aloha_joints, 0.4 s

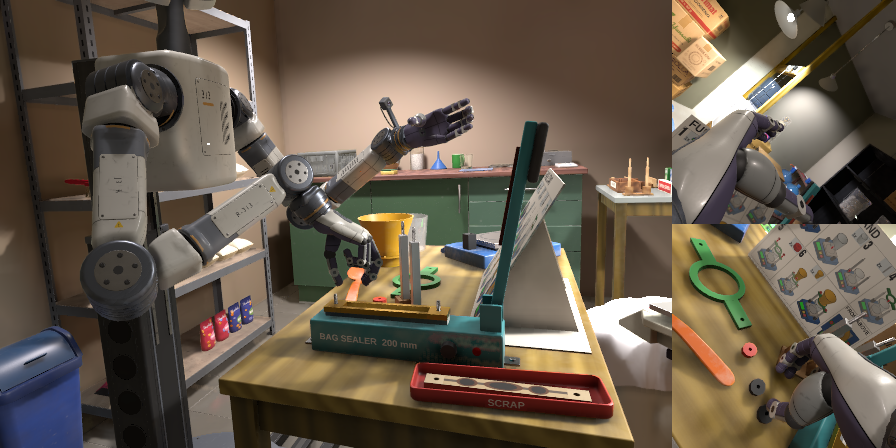R joints 11 33 -34 130 16 -85 34, 433 -136 77, -1 1 -100, 97 23 -1, 35, tips 15 22 124, 23 72 125, 6 72 125, -10 40 66, -21 39 59. L joints 27 19 -16 105 79 -29 44, 607 51 380, 11 -99 12, -96 -14 -22, 96, tips 15 12 123, 21 -106 124, 4 -106 125, -13 -107 122, -28 -104 102. Torso joints 693. Base. Camera 572 -985 317, -19 97 -16, 98 18 -6
[0.470, 0.336, -0.287, 1.836, 1.374, -0.498, 0.765, 1.00, 0.015, 0.012, 0.123, 0.021, -0.106, 0.124, 0.004, -0.106, 0.125, -0.013, -0.107, 0.122, -0.028, -0.104, 0.102, 0.190, 0.570, -0.586, 2.271, 0.278, -1.484, 0.597, 0.36, 0.015, 0.022, 0.124, 0.023, 0.072, 0.125, 0.006, 0.072, 0.125, -0.010, 0.040, 0.066, -0.021, 0.039, 0.059, 0.693, 0.000, 0.000, 0.000]

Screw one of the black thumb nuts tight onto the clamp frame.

[0.470, 0.336, -0.287, 1.835, 1.376, -0.498, 0.763, 1.00, 0.015, 0.012, 0.123, 0.021, -0.106, 0.124, 0.004, -0.106, 0.125, -0.013, -0.107, 0.122, -0.028, -0.104, 0.102, 0.145, 0.458, -0.643, 2.190, 0.031, -1.516, 0.751, 0.37, 0.015, 0.022, 0.125, 0.023, 0.071, 0.125, 0.006, 0.072, 0.125, -0.010, 0.041, 0.066, -0.021, 0.039, 0.060, 0.693, 0.000, 0.000, 0.000]
